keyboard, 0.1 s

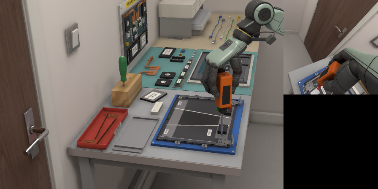R 230 566 1243, 1 100 -1, -97 1 -25, 35, tips 20 28 148, 31 82 150, 9 82 150, -13 51 67. Base. Camera 753, -2 42 91, 100 5 0

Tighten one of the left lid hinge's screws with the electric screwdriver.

> f3 x15
